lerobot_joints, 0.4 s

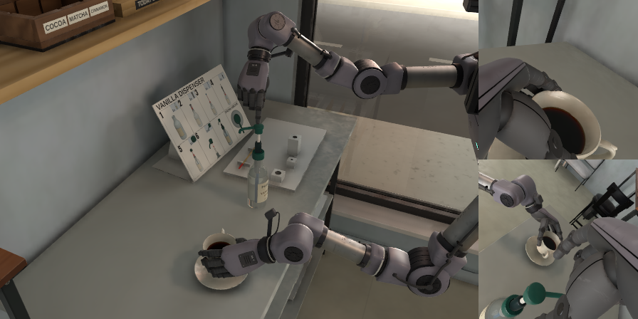R joints 81 -18 44 35 -110 -58, 645 20 1124, 0 0 -100, -3 100 0, 51, tips 15 2 124, 25 91 126, 5 44 75, -11 40 66, -27 38 59. L joints 16 10 91 6 -45 71, 661 320 870, 63 -53 -57, -64 -77 0, 86, tips 14 4 125, 25 -100 126, 5 -95 125, -15 -91 121, -37 -90 109. Torso joints 400. Base. Camera 389 1059 1694, 24 -79 -57, -96 -29 0
{"right_j1.pos": 80.8, "right_j2.pos": -17.8, "right_j3.pos": 43.6, "right_j4.pos": 35.1, "right_j5.pos": -109.7, "right_j6.pos": -58.1, "right_grip.pos": 53, "right_thumb_x.pos": 15.0, "right_thumb_y.pos": 1.5, "right_thumb_z.pos": 124.4, "right_index_x.pos": 24.6, "right_index_y.pos": 91.5, "right_index_z.pos": 125.6, "right_middle_x.pos": 5.0, "right_middle_y.pos": 43.6, "right_middle_z.pos": 74.6, "right_ring_x.pos": -11.3, "right_ring_y.pos": 40.2, "right_ring_z.pos": 66.3, "right_little_x.pos": -27.1, "right_little_y.pos": 38.1, "right_little_z.pos": 59.1, "left_j1.pos": 16.0, "left_j2.pos": 9.7, "left_j3.pos": 91.2, "left_j4.pos": 6.2, "left_j5.pos": -44.6, "left_j6.pos": 71.2, "left_grip.pos": 89, "left_thumb_x.pos": 13.8, "left_thumb_y.pos": 3.8, "left_thumb_z.pos": 125.2, "left_index_x.pos": 25.3, "left_index_y.pos": -99.6, "left_index_z.pos": 125.8, "left_middle_x.pos": 5.0, "left_middle_y.pos": -94.5, "left_middle_z.pos": 125.4, "left_ring_x.pos": -14.8, "left_ring_y.pos": -91.3, "left_ring_z.pos": 121.4, "left_little_x.pos": -37.2, "left_little_y.pos": -90.5, "left_little_z.pos": 108.6, "t1.pos": 399.7, "forward.pos": 0.0, "left.pos": 0.0, "turn_left.pos": 0.0}

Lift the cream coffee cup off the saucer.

{"right_j1.pos": 81.0, "right_j2.pos": -17.7, "right_j3.pos": 43.3, "right_j4.pos": 35.1, "right_j5.pos": -109.5, "right_j6.pos": -58.2, "right_grip.pos": 53, "right_thumb_x.pos": 15.2, "right_thumb_y.pos": 1.1, "right_thumb_z.pos": 124.0, "right_index_x.pos": 24.8, "right_index_y.pos": 90.9, "right_index_z.pos": 125.5, "right_middle_x.pos": 5.0, "right_middle_y.pos": 43.6, "right_middle_z.pos": 75.0, "right_ring_x.pos": -11.3, "right_ring_y.pos": 40.2, "right_ring_z.pos": 66.6, "right_little_x.pos": -27.4, "right_little_y.pos": 38.0, "right_little_z.pos": 59.2, "left_j1.pos": 16.5, "left_j2.pos": 10.1, "left_j3.pos": 93.4, "left_j4.pos": 6.4, "left_j5.pos": -47.2, "left_j6.pos": 71.4, "left_grip.pos": 74, "left_thumb_x.pos": 14.8, "left_thumb_y.pos": -15.7, "left_thumb_z.pos": 128.0, "left_index_x.pos": 24.4, "left_index_y.pos": -88.5, "left_index_z.pos": 127.9, "left_middle_x.pos": 5.0, "left_middle_y.pos": -82.2, "left_middle_z.pos": 124.4, "left_ring_x.pos": -14.9, "left_ring_y.pos": -91.0, "left_ring_z.pos": 121.4, "left_little_x.pos": -37.6, "left_little_y.pos": -90.4, "left_little_z.pos": 108.6, "t1.pos": 399.9, "forward.pos": 0.0, "left.pos": -0.1, "turn_left.pos": 0.0}
